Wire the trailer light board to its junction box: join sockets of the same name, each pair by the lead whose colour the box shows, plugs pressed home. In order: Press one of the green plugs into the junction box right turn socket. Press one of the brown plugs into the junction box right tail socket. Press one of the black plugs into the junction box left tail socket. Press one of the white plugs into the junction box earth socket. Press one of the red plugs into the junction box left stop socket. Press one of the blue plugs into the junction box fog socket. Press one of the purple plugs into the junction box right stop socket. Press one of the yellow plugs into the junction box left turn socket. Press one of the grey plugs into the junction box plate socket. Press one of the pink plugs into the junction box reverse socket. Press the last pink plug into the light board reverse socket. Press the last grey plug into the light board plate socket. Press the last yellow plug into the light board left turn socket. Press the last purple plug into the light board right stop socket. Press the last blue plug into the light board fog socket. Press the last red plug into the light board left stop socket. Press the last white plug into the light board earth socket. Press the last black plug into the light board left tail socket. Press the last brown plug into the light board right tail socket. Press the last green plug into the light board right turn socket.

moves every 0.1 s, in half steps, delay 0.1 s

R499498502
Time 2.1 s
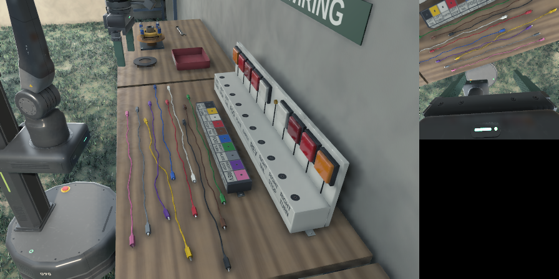C535 R436587481500600500497500400110e354539521

B501497502
B503488507
R499500497 B507475514
B511463521
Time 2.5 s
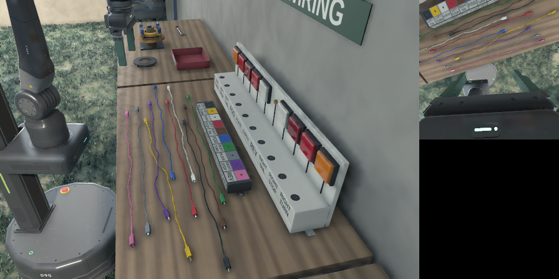C535 R437586480500600500498500400110e354539520

B514453527
B516447532
B518443534
B518441535
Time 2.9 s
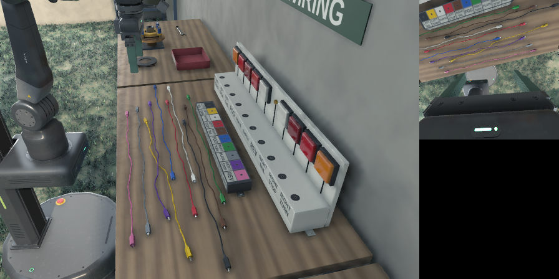C535 R447587468500600500507500400110e360539503

B518441535
B517444533
B515450529
B512459524
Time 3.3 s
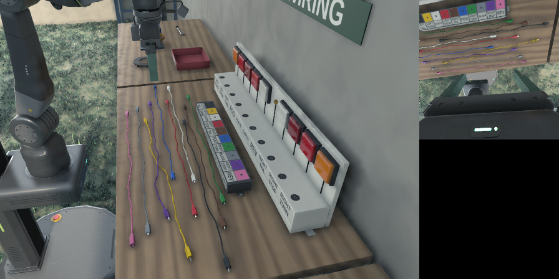C535 R460587456500600500517500401110e370539482

B509469519
B506480512
hold
hold
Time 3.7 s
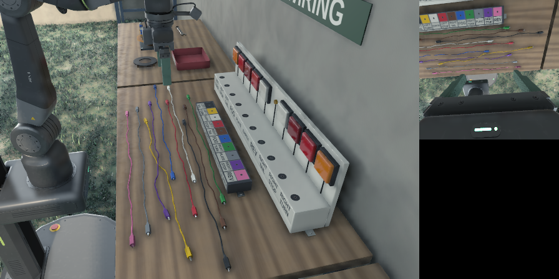C535 R467587451500600500522500402110e377539470

hold
hold
hold
hold
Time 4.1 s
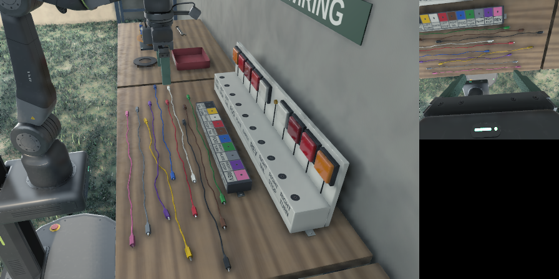C535 R467587451500600500522500402110e377539470

hold
R505514496498492504460
R514532491497482510460
R527554483494470515460
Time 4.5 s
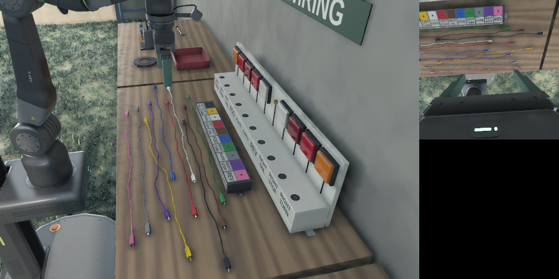C535 R468589451498600499526500403110e378540470

R535570476492460520500
R540582476488454523460
R541584474486452522460
R541584474484452521460
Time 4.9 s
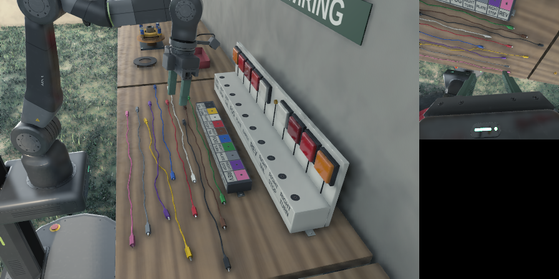C535 R476605446484598489555500416049e393544470

R541584474481452519481
R542586477479450518500
R542584477478450516500
R543584475477452513500
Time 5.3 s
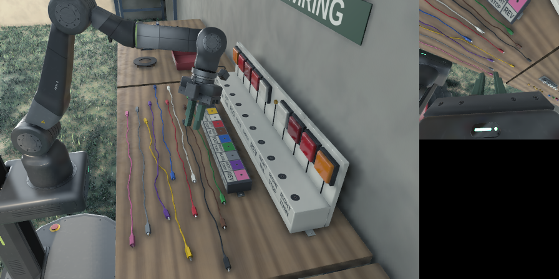C535 R486624440477592468582501442019e408551471

R542584477477452510500
R542584477474452507500
R541584478473450504500
R538584479473450504500
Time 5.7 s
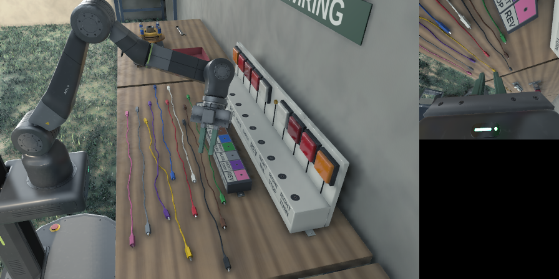C535 R495643434486582445597500475019e419557474

R538586479472452501500
R534586482474452498500
R528582485477456497500
R519562490482466495500
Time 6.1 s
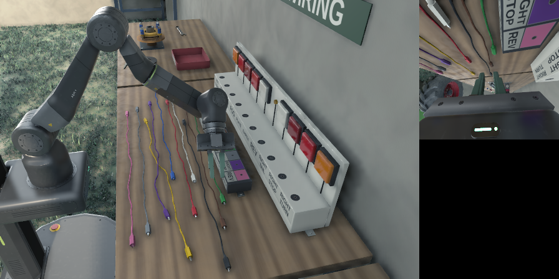C535 R503662430508569428599501512019e427564476

R512540495489478494500
R504518497496488495500
R501506498
hold
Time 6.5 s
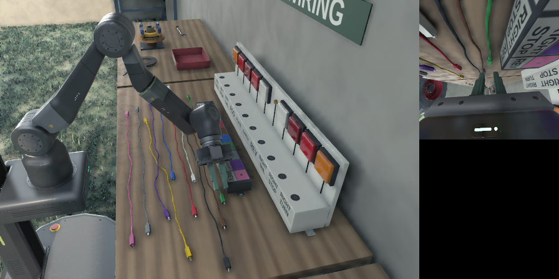C535 R506670429520563425596500526019e431568475

R499498502500500500500
hold
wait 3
R497496501
R496496500
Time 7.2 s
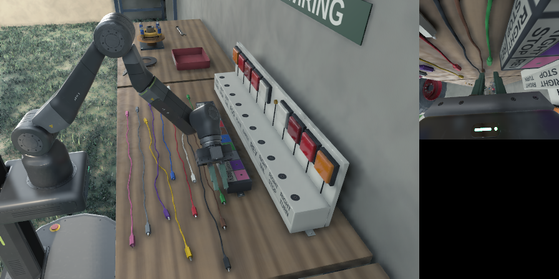C535 R506670429520563425596500527019e431568475

hold
hold
hold
R498500499500500491500
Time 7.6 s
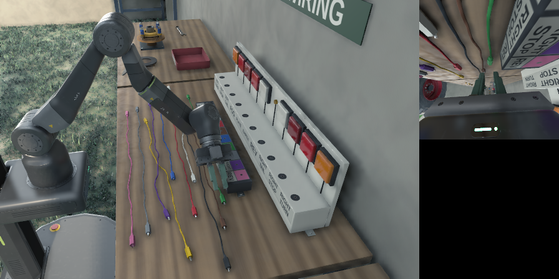C535 R506670429520563425596500527019e431567475

R496502495503500481500
R495508493506500471500
R497514494509500462500
R501520494508500459500
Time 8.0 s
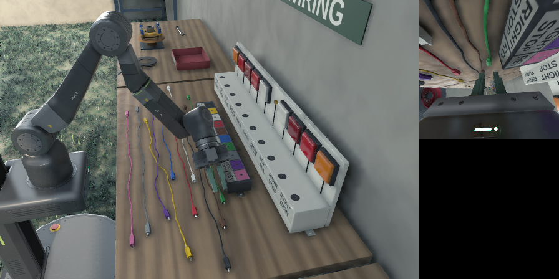C535 R505672428531561427595483526019e430566473

R502524496507500465500
R503526499506500480500
R500522500
R500510500501500503500
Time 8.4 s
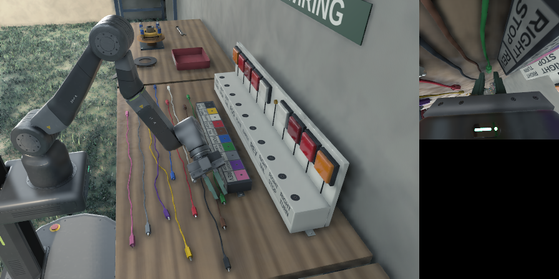C535 R506677427543557430590463525019e431567468

R497504501499500511500
R497506501495500522500
R496506500494500533500
R496506500494502537500
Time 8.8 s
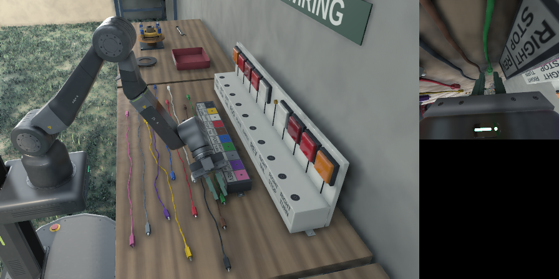C535 R506678428536559428593474526018e433569470

R494506499492502537500
R496504500494500529500
R495504502497500519481
hold
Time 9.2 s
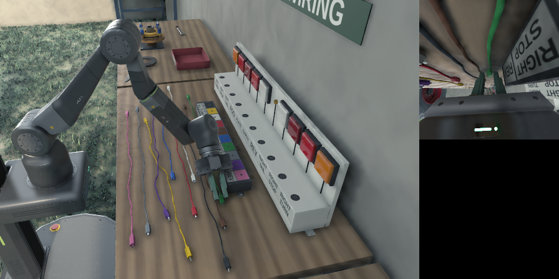C535 R506679427522563425596497526019e435572474

hold
R497500501
R497496501502500501500
R497480501505500503500
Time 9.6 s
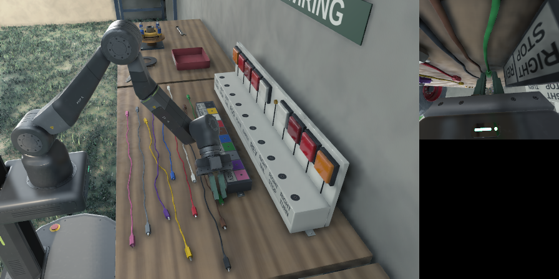C535 R506679427521563425597500526013e436572474

R496460503512498504500
R483442516526494507500
R465432531541490512500
R459430544548488516500
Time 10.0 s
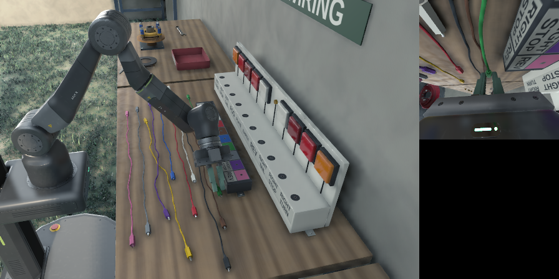C535 R503670430520574435596500529013e429565474

R460438551550488517500
R467450562551488520500
R475460573551486523500
R485472585551486523500
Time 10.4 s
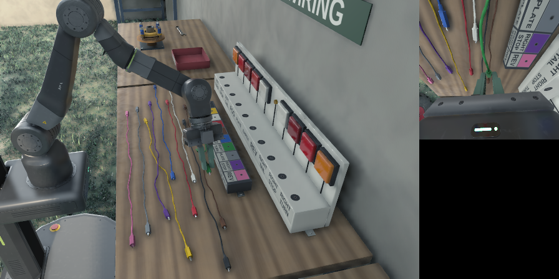C535 R496658440515592464593500537013e412553472

R487480593550486524500
R491484595550486526500
R495486595550488526500
R508490588549488528500
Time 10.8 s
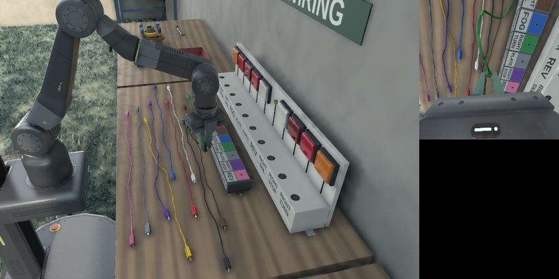C535 R494653461497600506588500548013e412553472

R524496578548486530500
R549506566547486531500
R565516557545488530500
R569534545538490527500
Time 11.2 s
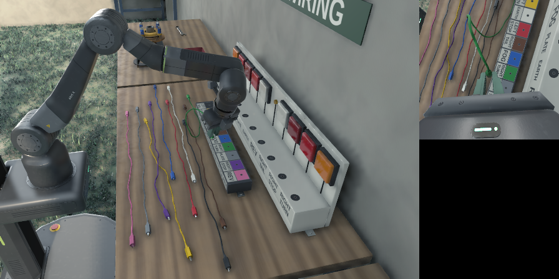C535 R502652478474589538582500557013e427564471

R564548534527492521500
R545550522516496513500
R524542510
R510522503
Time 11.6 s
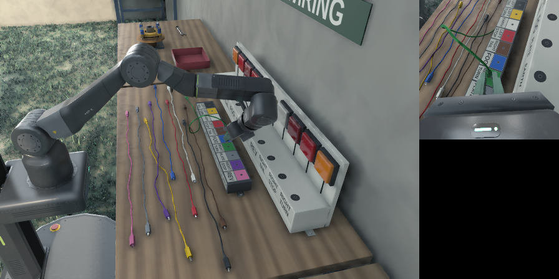C535 R514662484461577551579500561013e447587469

R502510501
hold
hold
hold
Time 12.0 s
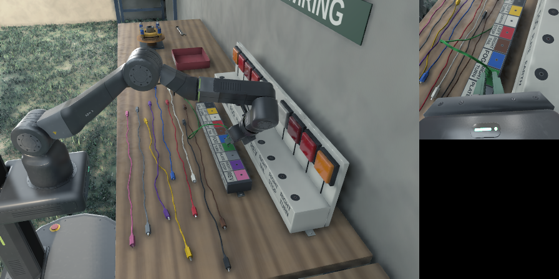C535 R515664484461577551580500561013e449590469

hold
R499498502
hold
R499502502
R501506503
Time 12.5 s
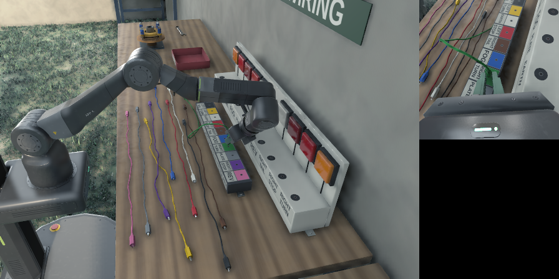C535 R515664484461577551580500561013e449590469

R501510503
R499510502
R497512501
R497514501
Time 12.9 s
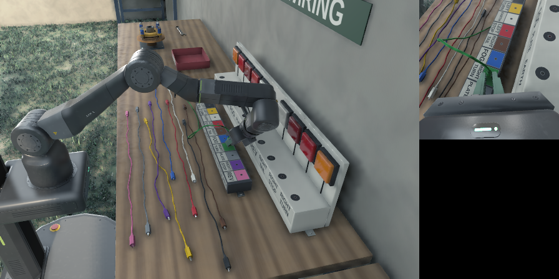C535 R515666485461577551580500561013e450591469

R497518501
R499522502
R499526502498502499500
R499530502
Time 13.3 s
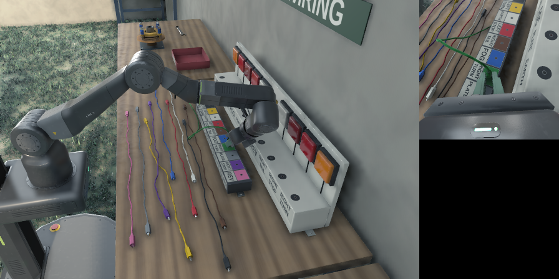C535 R515667484461576551579500561013e451593469

R499518502
R499510502
R499500502
R499492502
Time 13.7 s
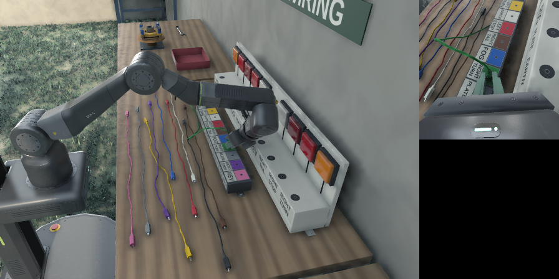C535 R515669484461576552580500560013e451593469

R499490502
hold
hold
R497498501500500500500
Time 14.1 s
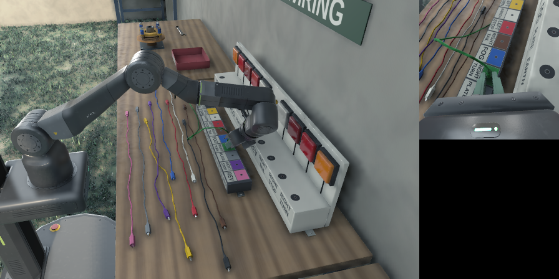C535 R515669484461577551580501560013e450592469

hold
hold
hold
R497498501500500500511
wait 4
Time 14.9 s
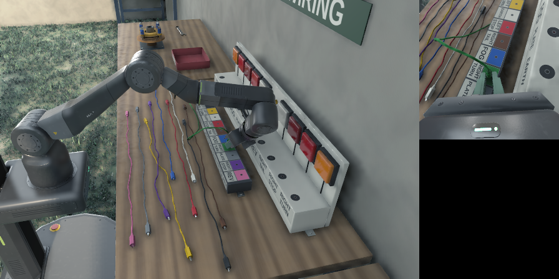C535 R515669484461577550580501560013e450592470

hold
R498494499
R504478493497508496500
R509458487494518495500
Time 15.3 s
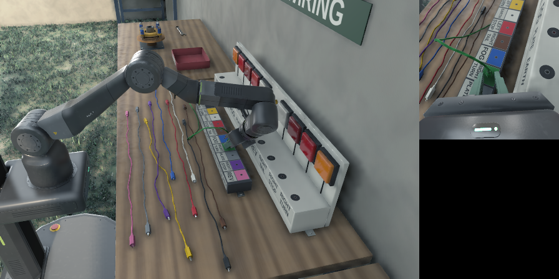C535 R515669484461577551580501560024e450592469

R508438481489530492500
R500432482484540492500
R480438494481546492500
R463452510479550493500
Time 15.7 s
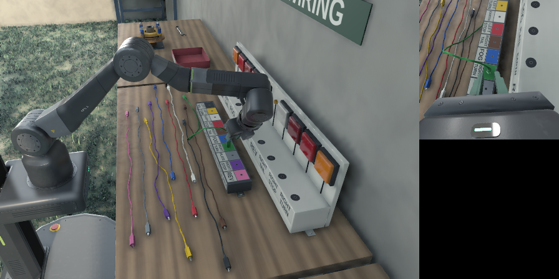C535 R517657481477583551591500542024e442580468

R454460519478550495500
R456468524477550497500
R460478533478550500500
R461486540478550500500
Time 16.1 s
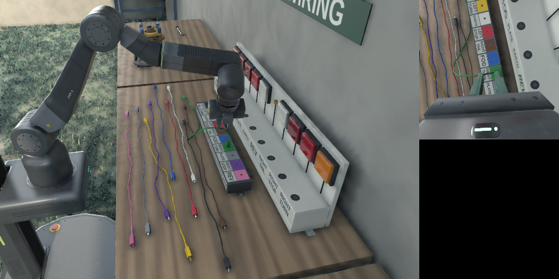C535 R508648484498591541600500504024e423560472

R464494547478550504500
R468498553478550507500
R468502556480550508500
R467500555479550509500
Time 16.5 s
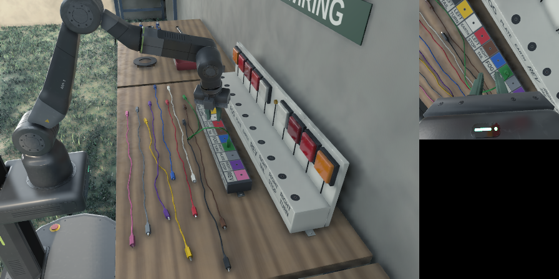C535 R501647494508597524594500467024e410552480

R468500556480550512500
R468502556482550513500
R468502556485550515500
R468500556486550518500
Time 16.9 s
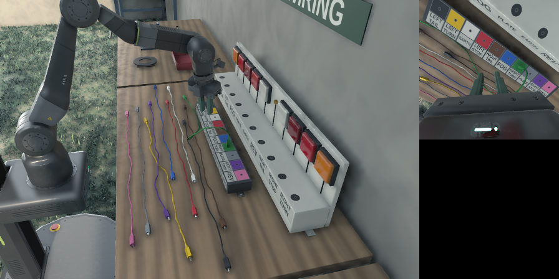C535 R495647505507599508578500438024e406552489

R470502557486552518500
R472502558488552519500
R470502557492550520500
R470502557493550521500
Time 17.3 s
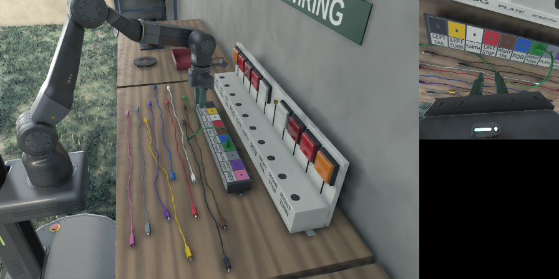C535 R488648519493600496544499410024e409555497

R471502555495550522500
R473500556498550521500
R473500556500550522500
R472502558501550523500
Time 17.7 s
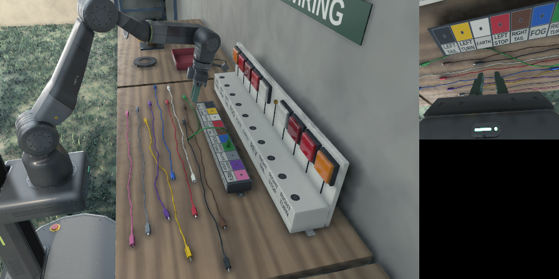C535 R482648532475597497508499400024e414560504

R473502556504550522500
R474502554507552522500
R477506551509552521500
R480512551510550519500
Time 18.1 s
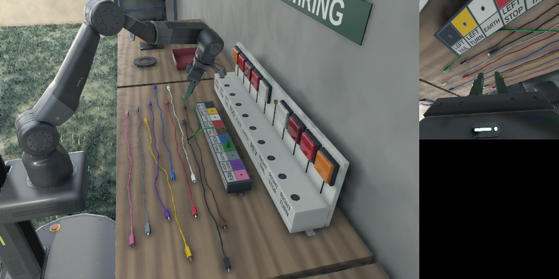C535 R476649545461591512469499405024e417563506

R484520548512550520500
R488528544515550519500
R493536539516550517500
R494540537517550516500
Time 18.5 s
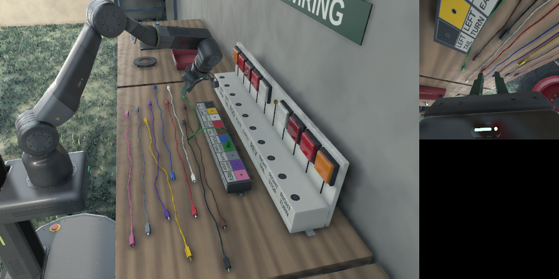C535 R472654556457583536436499423024e418564506

R494542537519550512500
R494542537519550510500
R492540537520550508500
R494538533519546508500
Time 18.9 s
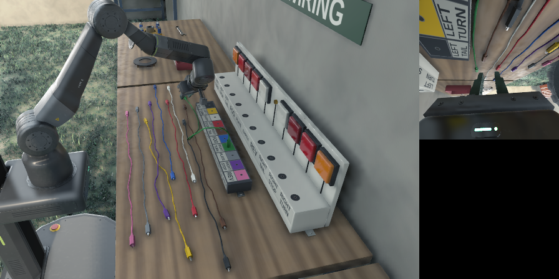C535 R471663564467572561412500453024e419564504

R497528523513534505500
R498518512508522502500
R497508505504512500500
R497502501503504499500
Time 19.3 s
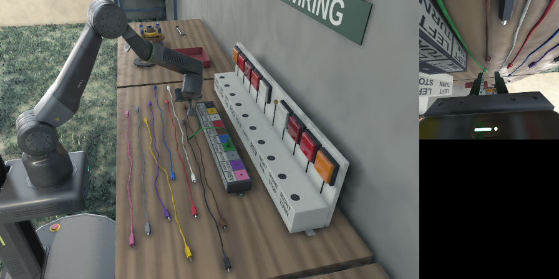C535 R471670570482564575402499478024e419564503

hold
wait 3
R499498497
hold
hold
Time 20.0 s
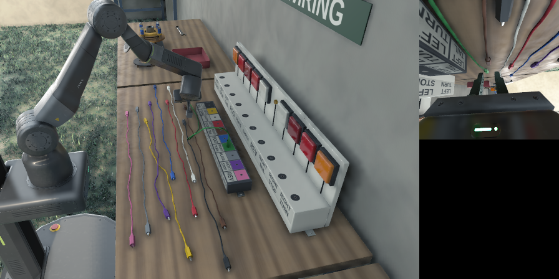C535 R471670570484563576402500480024e419564503

hold
R496508503
R497518505
R496528507
R497530505
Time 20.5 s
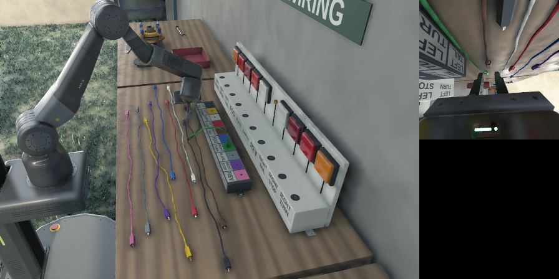C535 R470673571484563576402500480024e420565504

R496526503
R497520501500500500476
R498510499
hold
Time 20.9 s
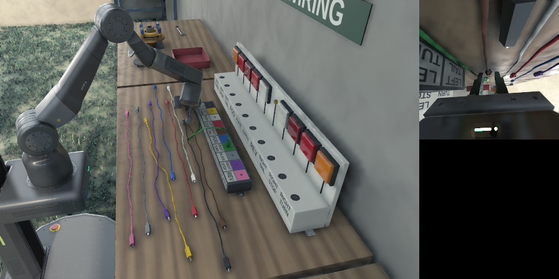C535 R470679572484563576402499479024e423568506

hold
hold
hold
R498496499
R499480497498500499500
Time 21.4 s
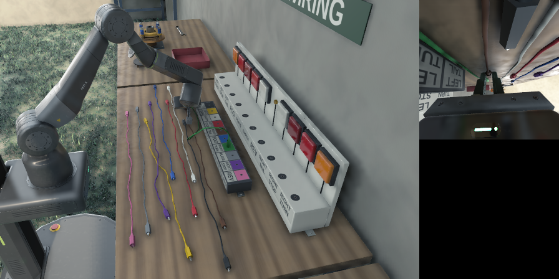C535 R470679572484563576402500479013e424569506

R492462494495502497500
R464456470484506496500
R433460442471508494500
R417462427465508493500
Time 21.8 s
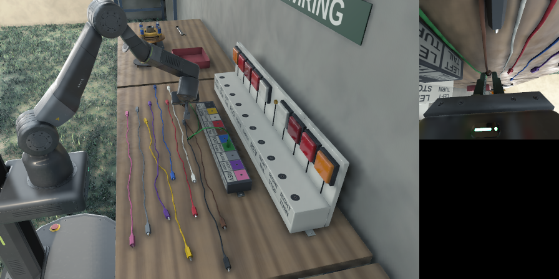C535 R467673569486568572402500482013e416562504

R411466419462510496500
R420466412459510496500
R435460405457510496500
R473450397456512497500
